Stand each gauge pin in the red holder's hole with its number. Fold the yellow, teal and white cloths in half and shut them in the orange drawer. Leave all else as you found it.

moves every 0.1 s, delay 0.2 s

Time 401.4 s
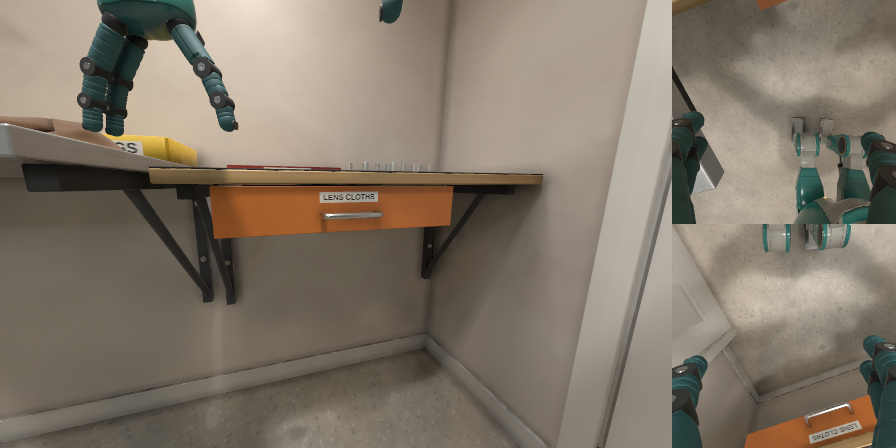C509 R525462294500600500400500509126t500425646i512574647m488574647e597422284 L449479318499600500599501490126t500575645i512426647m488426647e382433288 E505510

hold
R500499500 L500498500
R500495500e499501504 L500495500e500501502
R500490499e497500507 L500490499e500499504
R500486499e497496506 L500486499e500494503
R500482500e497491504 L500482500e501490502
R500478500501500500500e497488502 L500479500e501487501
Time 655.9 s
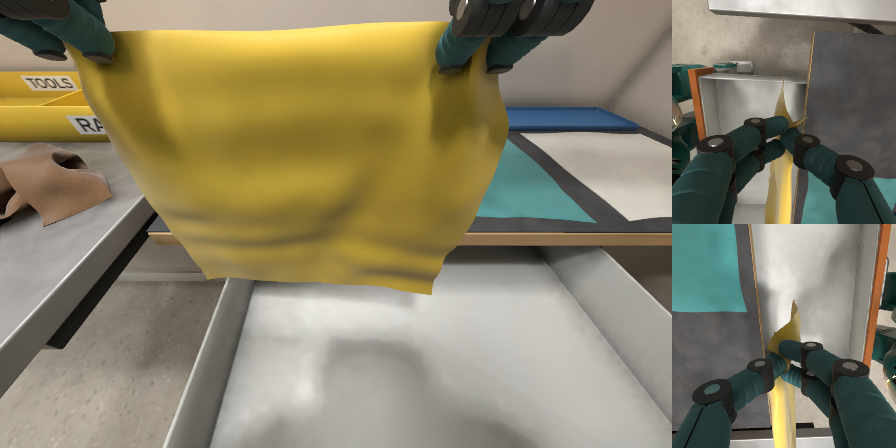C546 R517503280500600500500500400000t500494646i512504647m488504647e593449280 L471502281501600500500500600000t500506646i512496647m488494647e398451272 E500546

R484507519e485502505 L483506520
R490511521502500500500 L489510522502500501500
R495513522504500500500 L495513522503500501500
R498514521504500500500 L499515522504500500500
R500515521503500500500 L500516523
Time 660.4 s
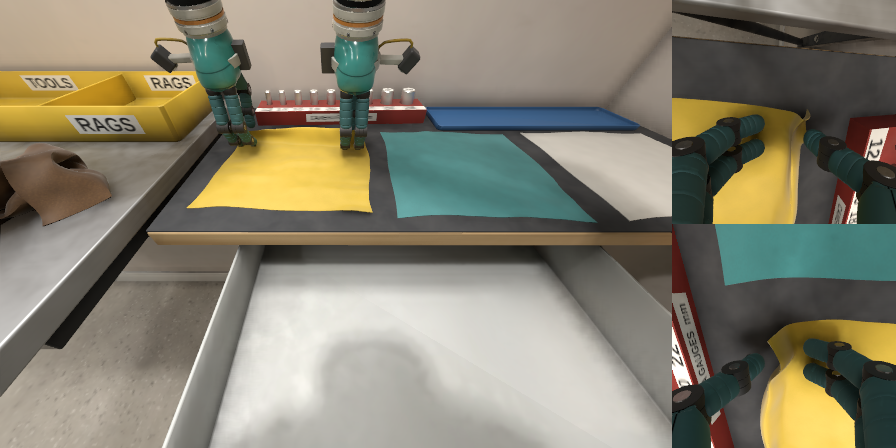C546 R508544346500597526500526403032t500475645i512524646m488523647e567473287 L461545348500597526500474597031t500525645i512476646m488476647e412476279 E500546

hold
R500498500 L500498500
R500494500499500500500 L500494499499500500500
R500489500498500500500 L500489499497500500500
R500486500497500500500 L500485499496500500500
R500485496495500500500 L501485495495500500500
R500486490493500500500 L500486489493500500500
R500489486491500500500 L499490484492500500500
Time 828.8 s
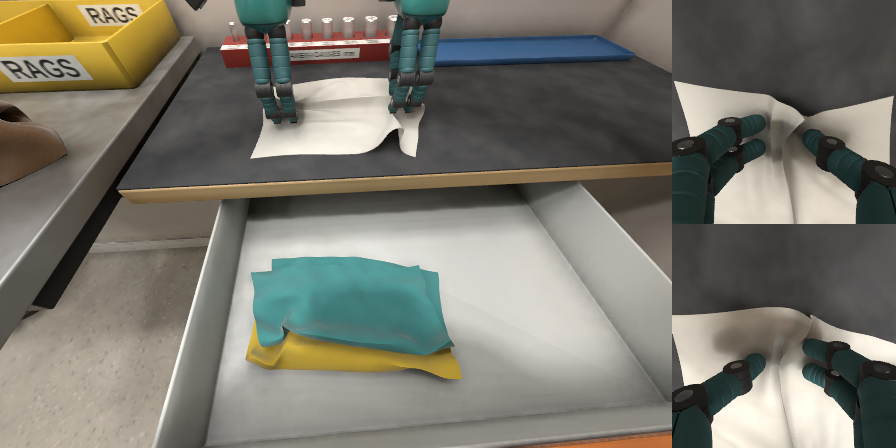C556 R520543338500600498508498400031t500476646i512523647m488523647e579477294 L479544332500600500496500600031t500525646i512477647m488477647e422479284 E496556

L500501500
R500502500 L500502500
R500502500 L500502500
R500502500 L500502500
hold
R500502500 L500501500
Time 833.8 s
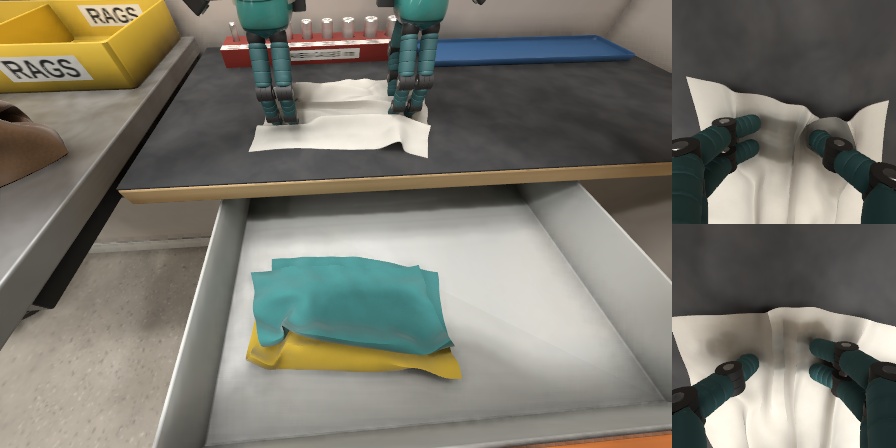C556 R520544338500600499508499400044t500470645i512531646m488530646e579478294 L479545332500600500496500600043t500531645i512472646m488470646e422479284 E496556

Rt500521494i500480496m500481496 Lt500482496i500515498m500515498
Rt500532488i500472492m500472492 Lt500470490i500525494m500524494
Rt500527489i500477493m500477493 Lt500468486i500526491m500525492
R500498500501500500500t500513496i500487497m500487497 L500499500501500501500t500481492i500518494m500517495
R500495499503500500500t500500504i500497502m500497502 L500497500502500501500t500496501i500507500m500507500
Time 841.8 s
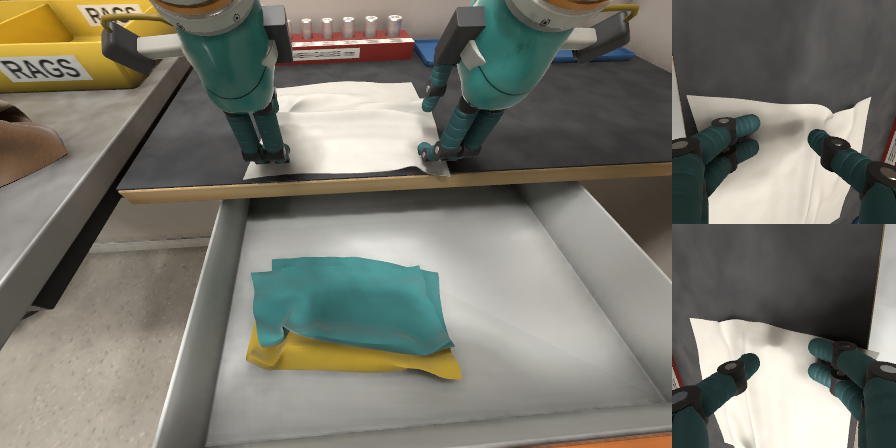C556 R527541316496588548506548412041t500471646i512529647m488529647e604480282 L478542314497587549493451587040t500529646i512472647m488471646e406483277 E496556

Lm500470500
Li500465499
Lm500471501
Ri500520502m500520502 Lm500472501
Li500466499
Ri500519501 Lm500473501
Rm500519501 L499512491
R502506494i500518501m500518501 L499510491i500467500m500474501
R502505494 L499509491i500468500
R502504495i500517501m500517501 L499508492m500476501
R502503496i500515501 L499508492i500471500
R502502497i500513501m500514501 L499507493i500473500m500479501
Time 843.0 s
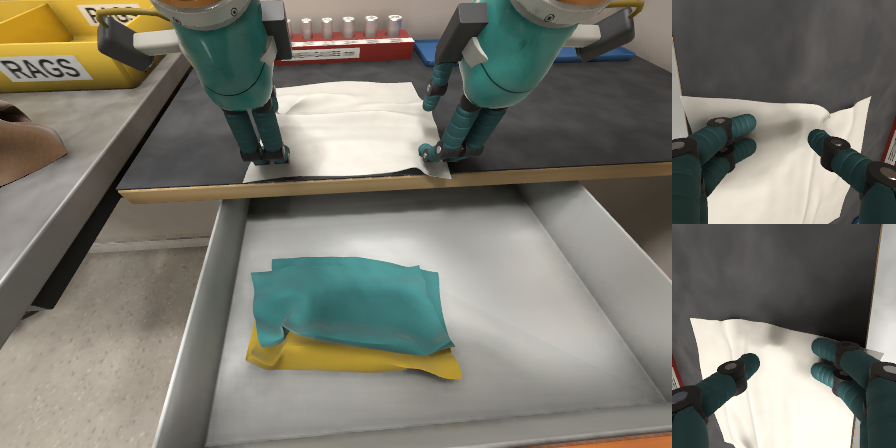C556 R527541315496588548506548412044t500471646i512531647m488531647e604480282 L478541314497588548493452587043t500529646i512468647m488468647e406483277 E496556

R501502497i500511501m500511501 Li500475500m500481501
Ri500508501m500509501 Li500477500m500483501
Ri500506501m500506501 Li500479500m500485500
Ri500504501m500504501 Li500481500m500487500
Ri500502501m500503501 Li500483500m500489500
Ri500501500m500501500 Li500484500m500490500
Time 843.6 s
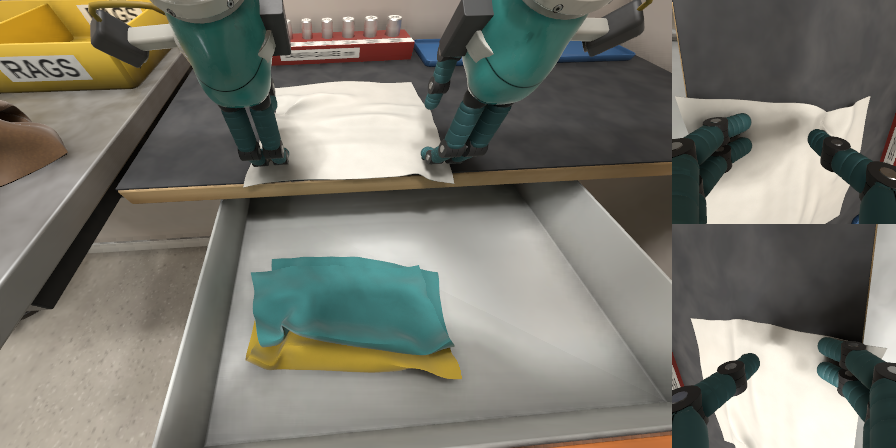C556 R527540315496588547506547412048t500471646i512536648m488536648e604479282 L478540313497588548493452587047t500529646i512465648m488465648e406483278 E496556

Ri500499500m500501500 L500508495i500485500m500491500
Ri500499500m500499500 Li500486501m500492500
Ri500498500m500499500 Li500487501m500493500
Ri500497500m500498500 L499507496i500488501m500494500
Ri500497499m500498499 Li500489501m500495500
Ri500497499m500497499 L499506496i500489501m500496501
R500502500i500497499m500497499 L499505495i500490501m500497501
R500502498m500497500 L499504495i500491501m500498501
R500502497i500498500m500498500 L500503494i500492501m500499500
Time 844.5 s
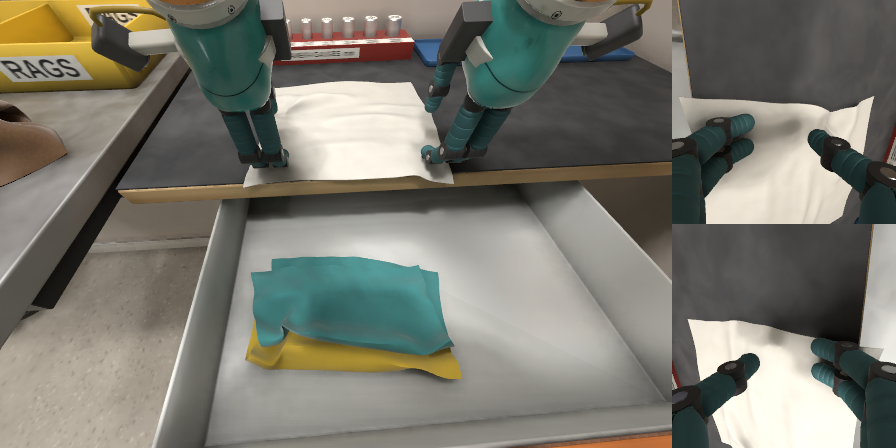C556 R527541314497588547506547412043t500471646i512530647m488531647e604480282 L478541312497588547493452588045t500529646i512467647m488467647e406483278 E496556

R500501497 L500503493i500493501m500499500
R500502497 L500503493i500494501m500501500
R500503497 L500503494i500495501m500502500
R500503497 L500503494i500496501m500504500
R501502496 L500503494i500497500m500504499
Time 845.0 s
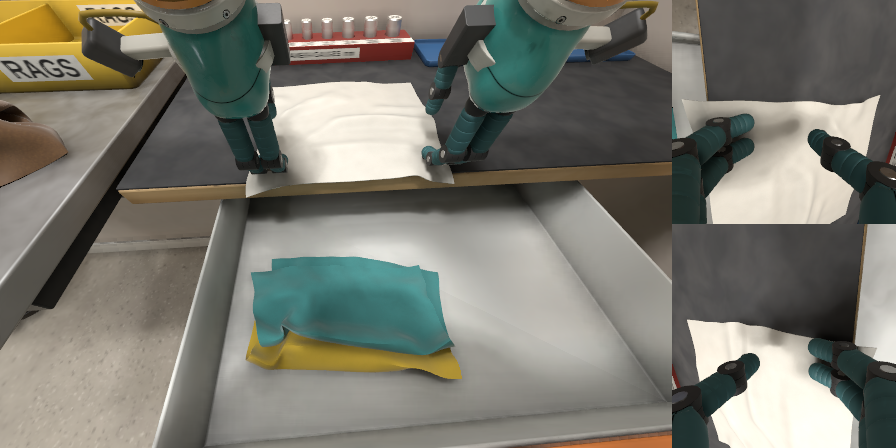C556 R528541313497588547506547412041t500471646i512528647m488529647e604480282 L478541310497588547493453588044t500529646i512467647m488467647e406483277 E496556

R501502496 L500503494
R500502497 L501502494i500497500m500502499
R500502497 L501502495i500497501
L500502497i500498501
R500502498 L500502498
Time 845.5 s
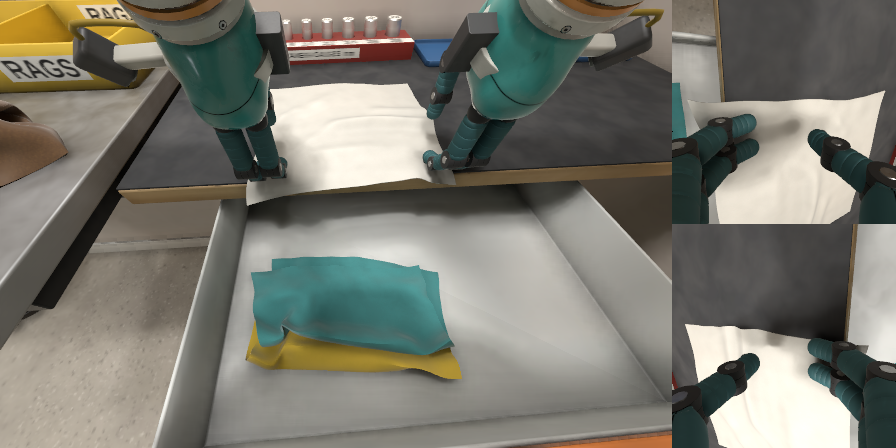C556 R528541312497588547506547412040t500471646i512528647m488528647e604480282 L479541307497588547493453588042t500529646i512469647m488471647e406484277 E496556

R500502499 Li500498500
Ri500501500 L500502499
Li500498500
R500502500i500502500
Rm500502500
Ri500503500
hold
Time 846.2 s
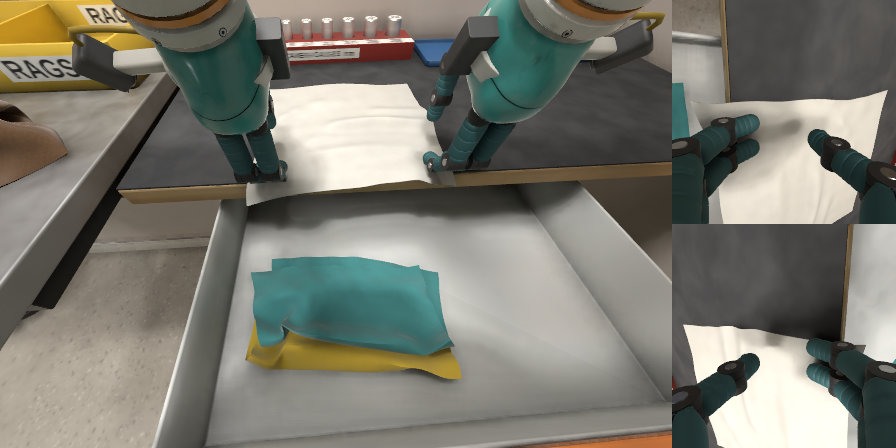C556 R528542311497588547506547412039t500471646i512527646m488527646e604481281 L479542306497588547493453588040t500529646i512472647m488472646e406484277 E496556

Rm500503501
R500502499
Ri500503501
R500502498i500504501m500504501
R500502497 Li500498500
R500503495
R501503494m500505501
R501502495i500505501 L500501500
R500502495i500506502m500507502
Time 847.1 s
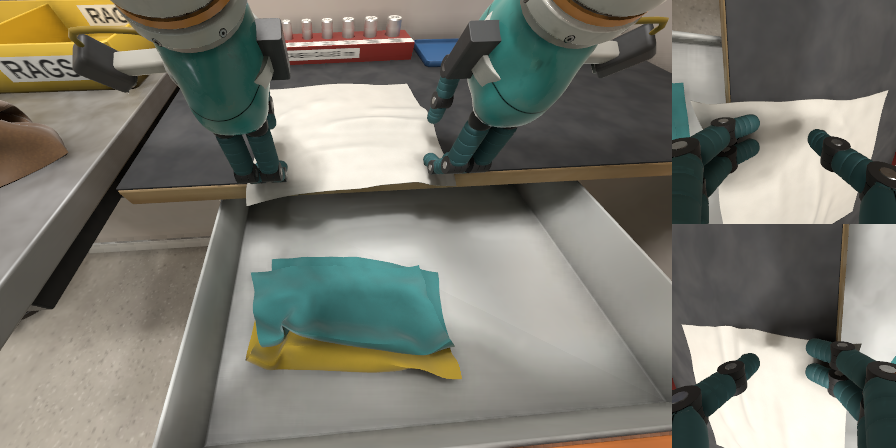C556 R528542310497588547506547412038t500471646i512526646m488525646e604481281 L479542306497588547493453588040t500529646i512472646m488472646e406485277 E496556

R500503496
R500503497i500507502m500508502
R500502497 Li500498501
Ri500508501
Ri500508501m500509501
Ri500509501m500509501 Li500497501
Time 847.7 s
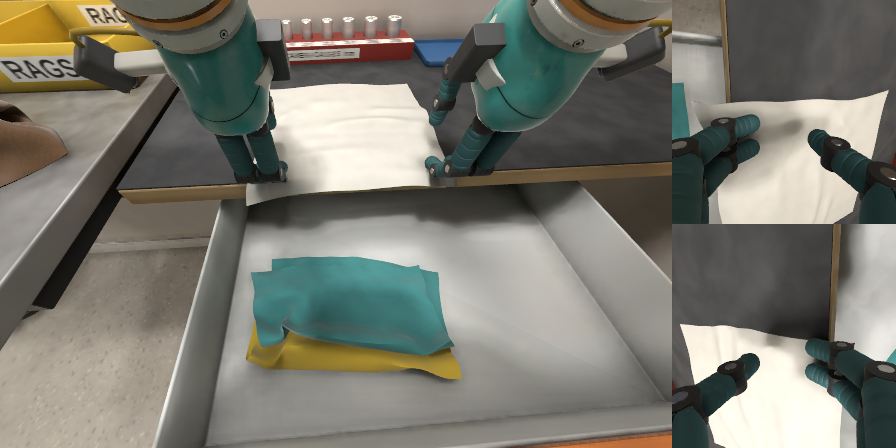C556 R528542309497588547506547412038t500471646i512526647m488526647e605481281 L479542306497588547493453588040t500529646i512472646m488472646e406485277 E496556

Rm500510501
hold
Ri500509501m500510501
R500502498t500494500i500516501m500517501 L500500500t500506500i500490501m500494500
R500500498i500517501m500518501 L500498500i500489501
R500498496i500517501m500518501 L500495498i500488501
R500498494i500515500m500516500 L499493496i500489500
R500498491500500500500 L499494493
R499498489502500500500i500505500 L499497490501500501500i500501500
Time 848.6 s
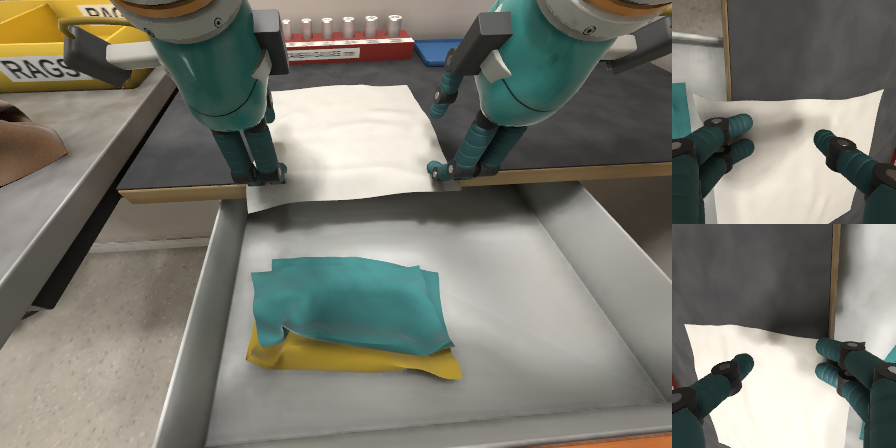C556 R528540308497588547506547412054t500465646i512536647m488536647e605481281 L479540305497588547493453588052t500534646i512464647m488467646e406484277 E496556

R498499489503500500500i500493500m500493500 L499499488502500501500i500505500
R498500489502500500500i500490500m500489500 L499500488502500500500i500506500
R498501489502500500500i500491500m500489500 L499501488502500500500
R499502488502500500500 L499501488502500500500
R499505489502500500500m500497500 L499503488502500500500
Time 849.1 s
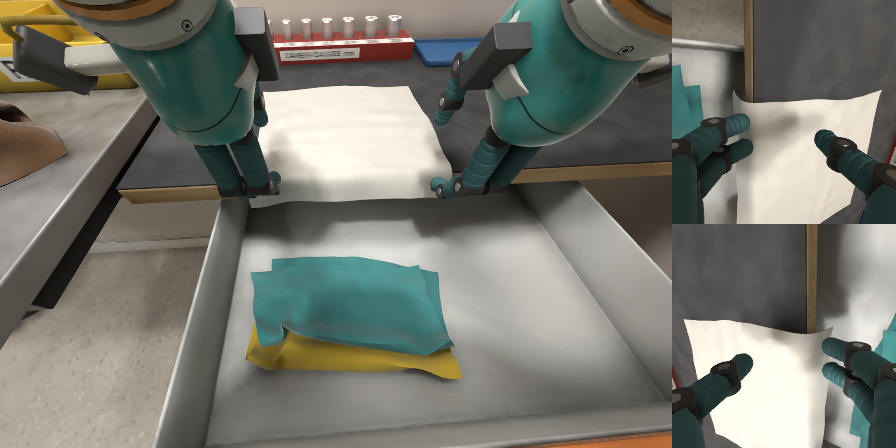C556 R527539302496587550506550414056t500465646i512538647m488539647e604482281 L478539300496587549493451587052t500535646i512464647m488466646e406485277 E496556

R499507491503500500500 L500506489503500501500
R500509493503500500500 L500509491503500501500e504505500
R501510494503500500500 L500511493503500500500e503502501
R500511496503499500500 L501512495503500500500e503501501
R500512497 L501513497e504500501
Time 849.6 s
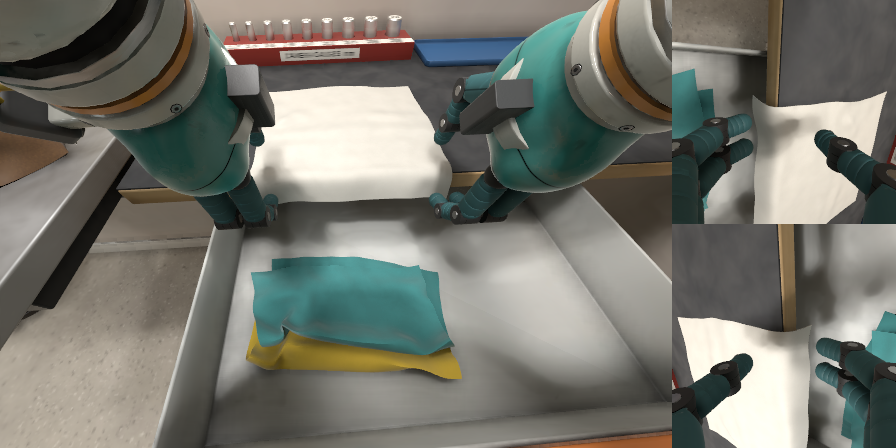C556 R527543297496584554506554416053t500465646i512535647m488535647e603487280 L478542294496584554494446584052t500535646i512465647m488466646e407488276 E496556

R500511499 L500511499e502500501
R500509500 L499510500e500502500
R500507501 L500508500
R500504501 L500505500
R500503499
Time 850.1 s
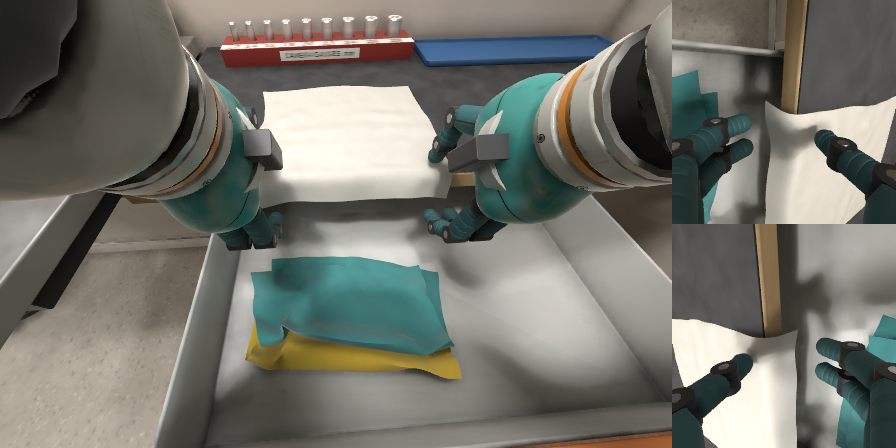C556 R527548296496583556507556417053t500465646i512535647m488534647e602491279 L478547293496583555494444583052t500535646i512465647m488466646e408488277 E496556

hold
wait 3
Rt500492500i500508500m500508500 Lt500509500i500493500m500492501
Rt500490500i500509500m500509500 Lt500510500i500491500m500490501
Lt500509500m500491500
hold
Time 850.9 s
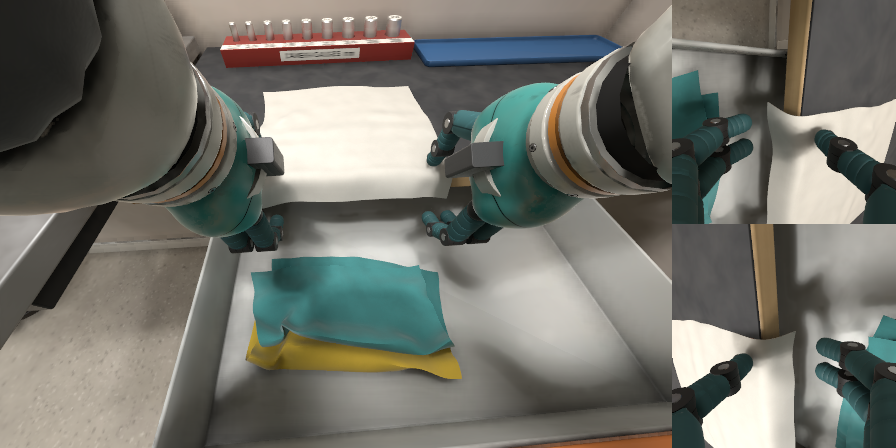C556 R527549296496583556507556417055t500464646i512536647m488535647e602491278 L478548293496583555494445583054t500536646i512465647m488465646e408489276 E496556

Rm500502500
hold
R500501501 L500501501501500500500
R500501503501500501500 L500502502
R500501505503500501500 L500503504502500500500
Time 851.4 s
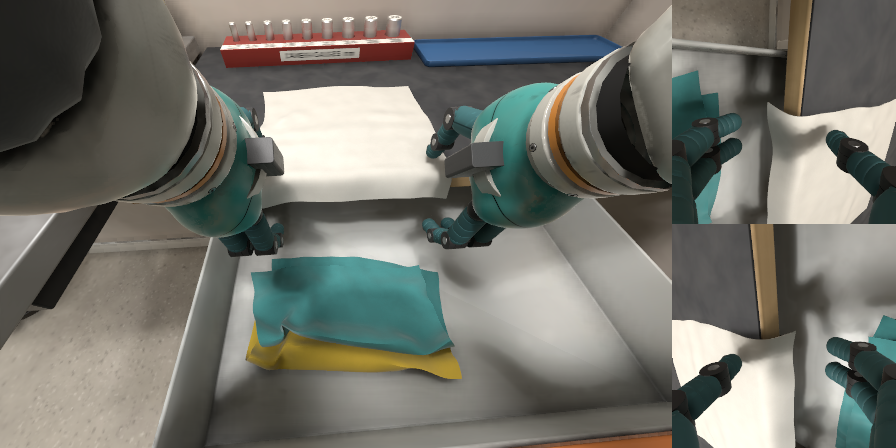C556 R527549296496583556507556417071t500455646i512543647m488543647e602491278 L478548293496583555494444583071t500545646i512457647m488456647e408489276 E496556

R500502507504500500500 L499504506504500500500
R500503508504500500500 L499504507505500501500
R500503509505500500500 L499504509505500501500
R499502510505500500500 L499503510505500500500
R499502511505500501500 L499502511505500500500
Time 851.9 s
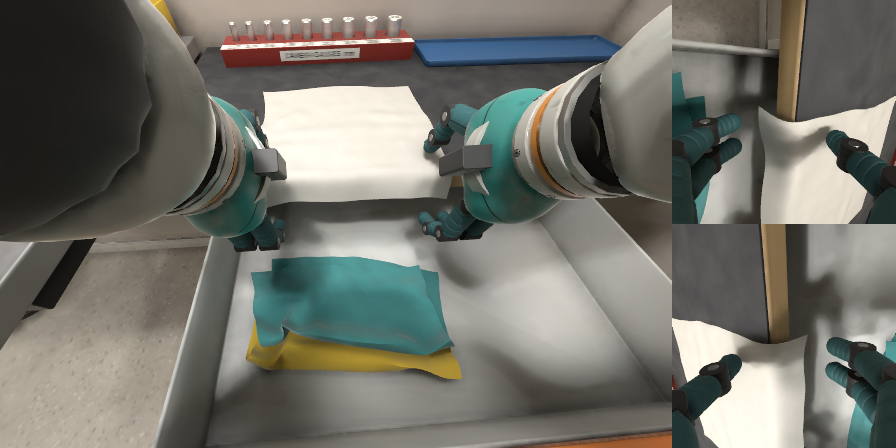C556 R527550300495579561506561421071t500455646i512543647m488543647e603492278 L477550296495579561494439579071t500545646i512457647m488456647e408490276 E496556

R499502512 L499502512
R499501511501500500500 L500501511
R499500509 L500500509501500500500
R499500506 L500500506
R500500503 L500500503
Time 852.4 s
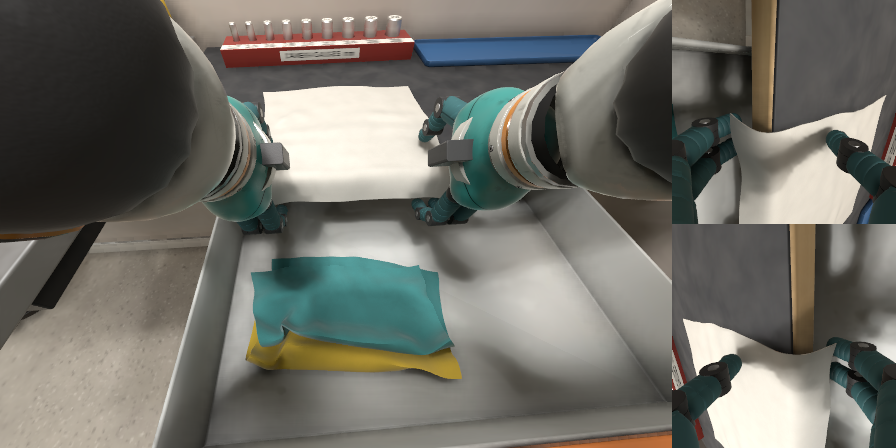C556 R526551306495576565506565425071t500455646i512543647m488543647e602492278 L477551302495576565494435576071t500545646i512457647m488456647e408490276 E496556

hold
hold
hold
R500498500 L499498500
R500496499 L499496499
R500493498 L500493497499500500500
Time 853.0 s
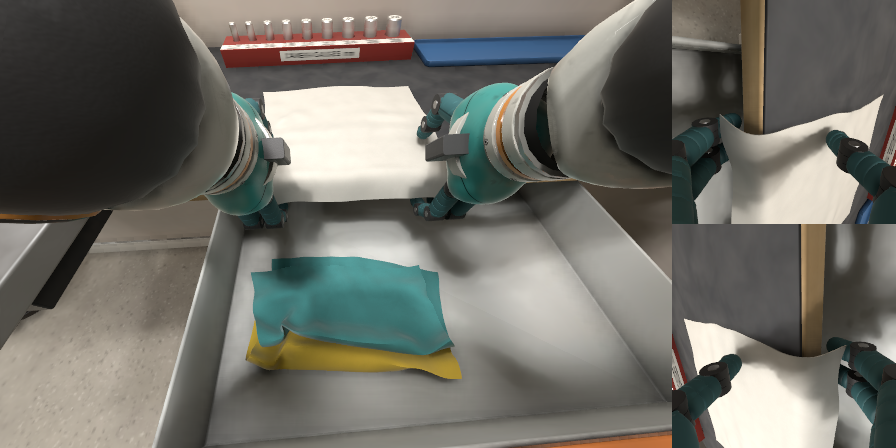C556 R526551307495576565506565425071t500455646i512543647m488543647e602492278 L477551304495576565494434575071t500545646i512457647m488456647e408490276 E496556

R500492496499500500500 L501492496
R500490495498500500500 L501491495499500500500
R501489495 L500490494498500500500
R501489495498500500500 L500489494498500500500e499491503
R500489495 L501489496498500500500
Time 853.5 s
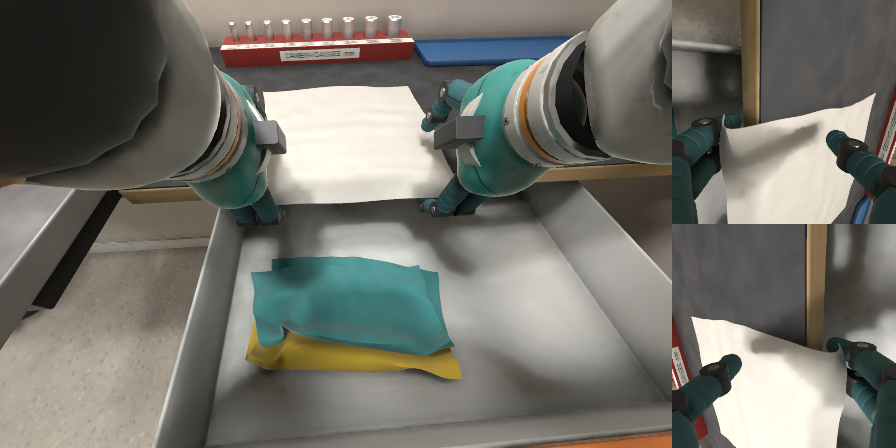C556 R526546305495577564506564424071t500455646i512543647m488543647e603490279 L477547302495577564494436576071t500545646i512456647m488456647e408488276 E496556

R500490496498500500500 L501490497498500500500
R500493498 L500492498498500500500
R500494500 L500494499
R500496500499500500500 L500496500
hold
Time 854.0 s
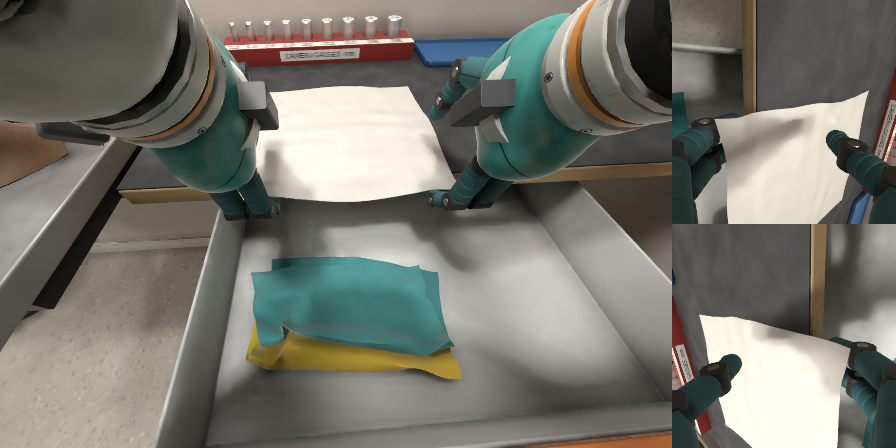C556 R527542303495578562506562422071t500455646i512543647m488543647e603487280 L477542300495579561494438579071t500545646i512456647m488456647e407485277 E496556

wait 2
R500501499t500504500i500495500m500495500 L500501499t500495500i500505500m500505500
R500501498 L500501498499500500500
R500501498t500505500m500495500 L500501498m500505500
R500502498499500500500t500505500i500495500m500495500 L500501498t500495500i500505500m500505500
R500502498t500505500i500495500m500495500 L500502498499500500500t500495500i500505500m500505500
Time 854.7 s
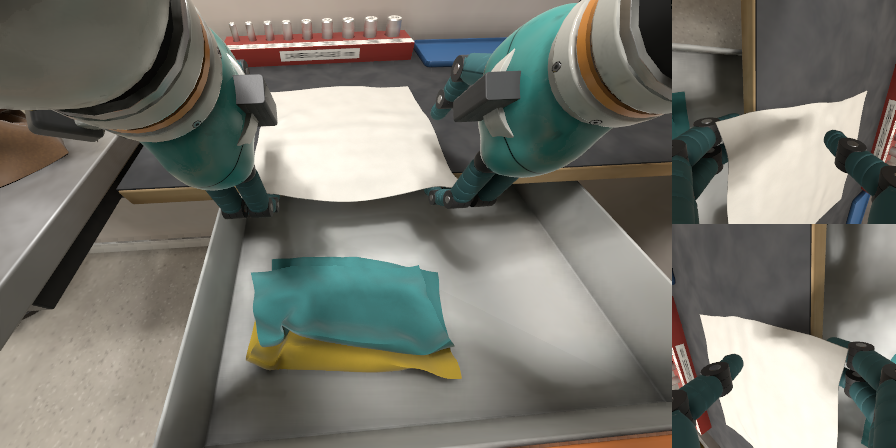C556 R527541303495579561506561421066t500458646i512541647m488541647e603486280 L477541299495579561494439579065t500542646i512459647m488459647e407484278 E496556

R500501498t500505500i500495500m500495500 L501502498t500495500i500505500m500505500
R500501498499500500500t500505500i500495500m500495500 L501502498t500495500i500505500m500505500
R500502498t500505500i500495500m500495500 L500502498t500495500i500506500m500505500
Rt500505500i500494500m500495500 L500501498499500499500t500495500i500506500m500505500
R500501498t500506500i500494500m500495500 L500501498t500494500i500506500m500505500
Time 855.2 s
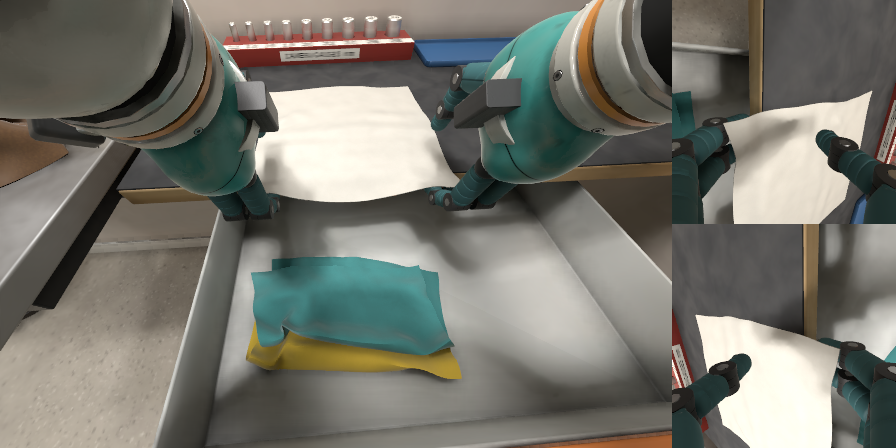C556 R527542302495580560506560420053t500464646i512534647m488534647e603487280 L477542298495580560494440580052t500535646i512466647m488465647e408485277 E496556

R500501498499500499500t500506500i500494500m500495500 L500501498499500500500t500494500i500506500m500505500
R500502498t500506500i500494500m500494500 L500502498t500494500i500506500m500505500
R500502499t500506500i500494500m500494500 L500502499t500494500i500506500m500505500
R500502498499500500500t500506500i500494500m500494500 L500502498499500500500t500494500i500506500m500505500
R500501498t500506500i500494500m500494500 Lt500494500i500506500m500505500
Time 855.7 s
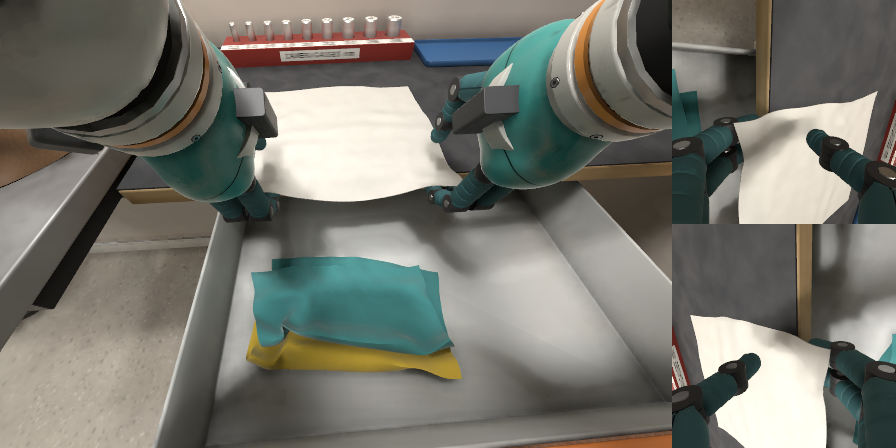C556 R527543301496581559507559420037t500472646i512526647m488527647e603487280 L477543297496581559494441581037t500527646i512474647m488472647e407485277 E496556

R500501498t500506500i500494500m500494500 L501501498t500494500i500506500m500505500
R500501498t500506500i500494500m500494500 L501502498t500494500i500506500m500505500
R500502498499500500500t500506500i500494500m500494500 L500502498499500500500t500494500i500506500m500505500
R500502498t500506500i500494500m500494500 L500501498t500494500i500506500m500505500
R500501498t500506500i500494500m500494500 L500501498t500494500i500506500m500505500
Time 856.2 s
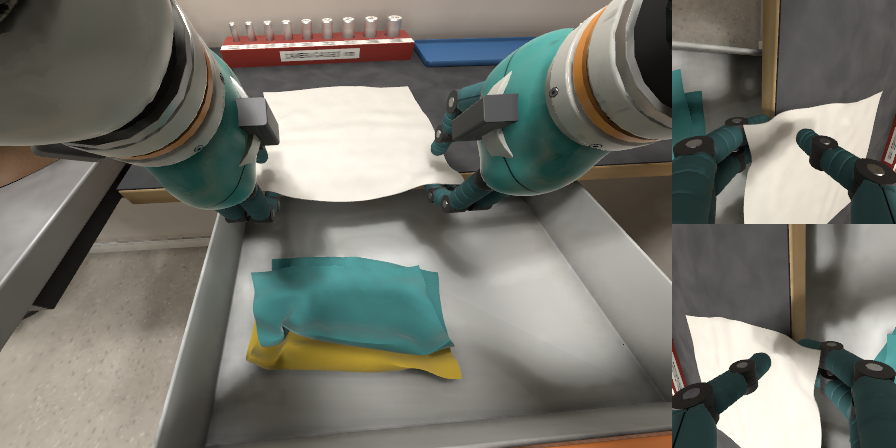C556 R527543300496581558507559419020t500481646i512518647m488519647e603488280 L477544296496581558494442581020t500518646i512482647m488479647e407486277 E496556

R500501498499500500500t500506500i500494500m500494500 L500501498499500500500t500494500i500506500m500505500
R501502498t500506500i500494500m500494500 L500501499t500494500i500507500m500505500
Rt500506500i500494500m500494500 L500501499t500494500i500507499m500505500
R500501498t500506499i500493499m500494499 L500502498t500494500i500507499m500505500
R500501498499500500500t500506499i500493499m500494499 L500502498499500500500t500494500i500506500m500505500
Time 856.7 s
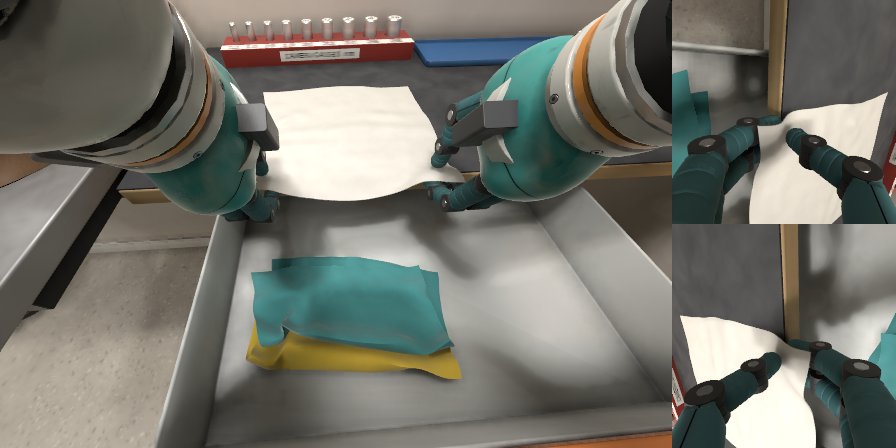C556 R527544299496582557507557418003t500490646i512510647m488510647e603488280 L477544295496582557494443582004t500509646i512491647m488486647e407487277 E496556

R500502498t500506499i500494499m500494499 L500502498i500506499m500505500
R500502499t500501499 L500501498t500497499m500505500
R500502498499500500500t500503499i500497499m500498499 L500501498i500505498m500506500
Rt500515492i500487494m500488494 L500501499499500500500m500506499
Rt500528484i500479488m500479489 Lm500507499
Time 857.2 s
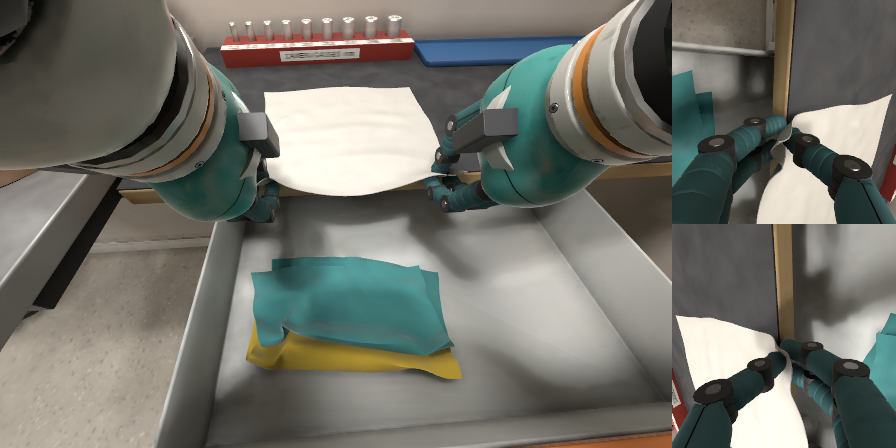C556 R527545298496583556507556418000t500494647i512505648m488506648e603489279 L477545294495583556494444583000t500506647i512494649m488492647e408487277 E496556

Rt500535475i500472482m500473483 Lt500483492i500514494m500510495
Rt500533476i500473483m500474484 Lt500472483i500523488m500519489
Rt500532477 Lt500463473i500530481m500526483
Lt500464474i500529482
Lm500524485
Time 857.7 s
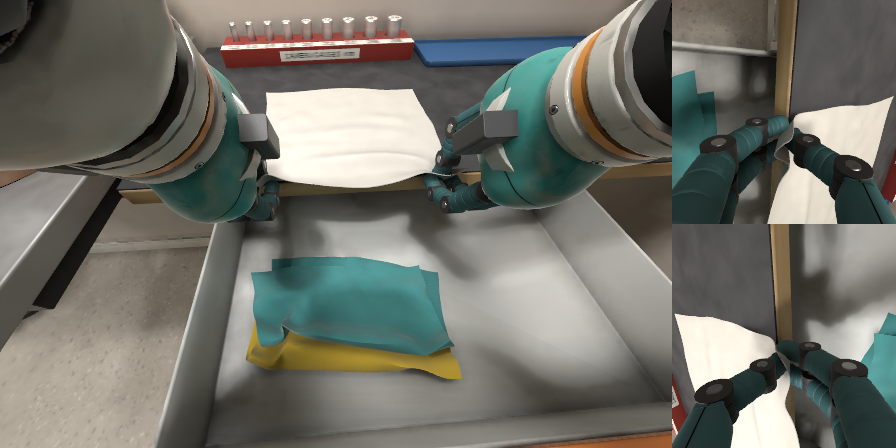C556 R527545298496583556507556417000t500497645i512502646m488504646e603489279 L477545294496583555494444583000t500506647i512496648m488496647e407487277 E496556

Lt500468477i500525484
hold
hold
R500497500498501500500 L500497499498500500500
R500493500496501500500 L500493499496500499500
R500488500494500500500 L500488500494500499500
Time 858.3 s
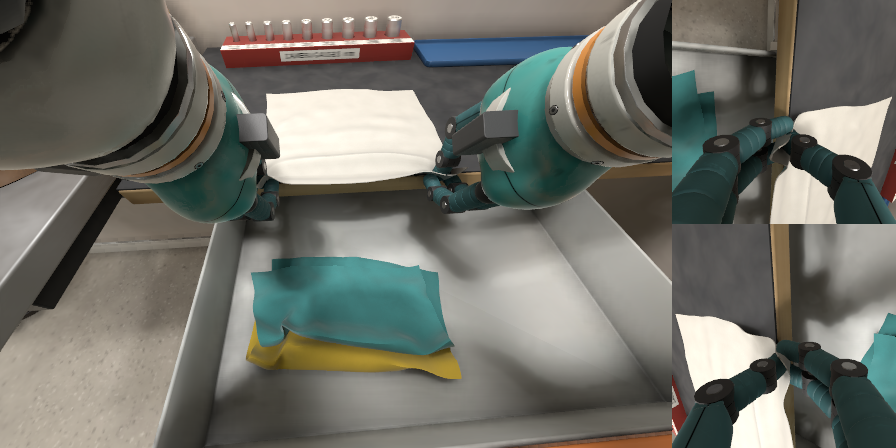C556 R527545297496583555507555417000t500497645i512502646m488504646e603489279 L478545294496583555494445583000t500503645i512499646m488497646e407487277 E496556

R500485500492500499500 L500485501492500499500e497484504
R500486500492500499500 L500485501492500500500
R500488500493500500500 L500487500493500500500
R500491500495500500500 L500491500495500499500
R500494500497500500500 L500494500497500499500
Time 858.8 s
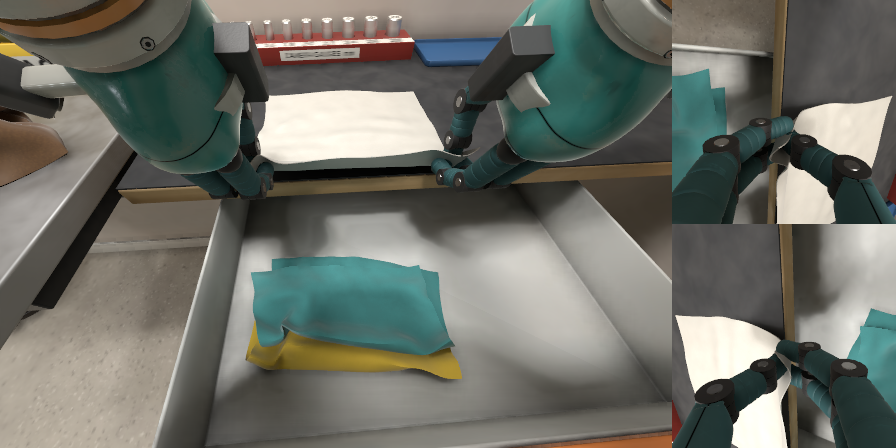C556 R527539297497590544507544411000t500497645i512502646m488504646e603483282 L478539293496590544493456589000t500503645i512499646m488497646e406481278 E496556

R500497500 L500497500498500500500
hold
hold
hold
R500500500 L500500500
R500498500499500500500 L500498500
